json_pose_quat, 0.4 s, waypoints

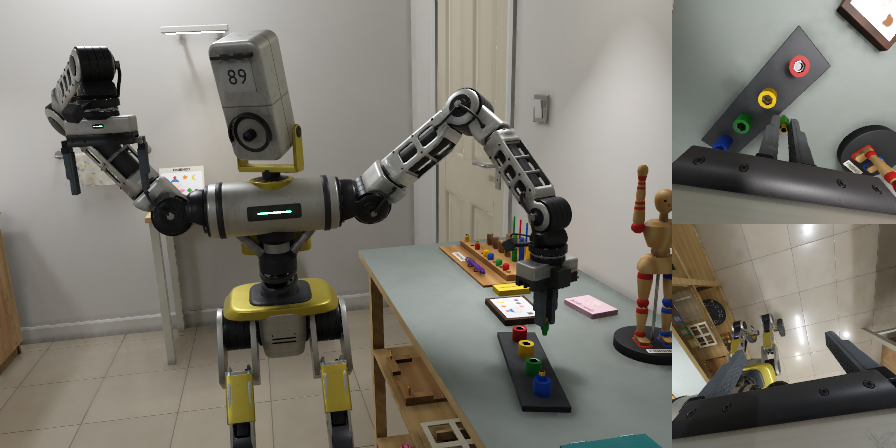R 282 -289 398, 0 0 -100, 0 -100 0, 110. L 361 504 91, 0 0 -100, -29 96 0, 13. Base. Camera 1330 -9 559, -96 11 -24, 13 99 -5
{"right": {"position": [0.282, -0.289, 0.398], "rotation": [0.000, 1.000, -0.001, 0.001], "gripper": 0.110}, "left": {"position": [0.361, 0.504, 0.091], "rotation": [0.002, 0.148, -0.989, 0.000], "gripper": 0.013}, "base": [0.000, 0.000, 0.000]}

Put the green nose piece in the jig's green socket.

{"left": {"position": [0.418, 0.456, 0.094], "rotation": [0.001, 0.137, -0.991, 0.001], "gripper": 0.000}}
